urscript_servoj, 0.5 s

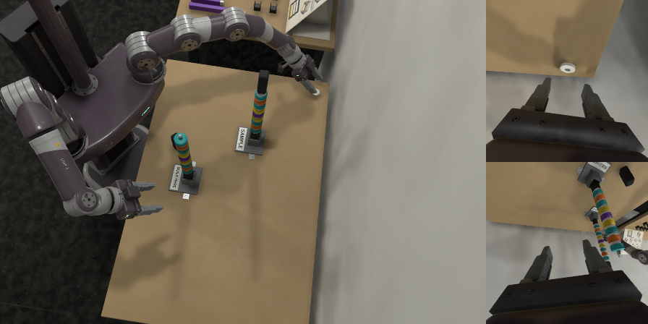R joints 21 10 -1 112 -129 -64 71, 452 -168 383, 33 62 -71, -88 47 0, 60. L joints 54 72 6 61 -98 -27 69, 518 648 56, 68 17 -71, -25 97 -1, 60. Torso joints 622. Base. Camera 845 -329 1568, -21 32 -93, 78 63 4
servoj([0.3629, 0.1774, -0.0099, 1.9489, -2.2431, -1.1112, 1.2423]) # right
rq_move(94) # right
servoj([0.9431, 1.2526, 0.1003, 1.0626, -1.7159, -0.4731, 1.2066]) # left
rq_move(93) # left
set_torso([0.622])
set_base([0.000, 0.000, 0.0000])

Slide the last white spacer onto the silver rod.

servoj([0.9393, 1.2740, 0.0931, 1.0444, -1.7238, -0.4713, 1.2173]) # left
set_base([0.000, 0.000, -0.0002])
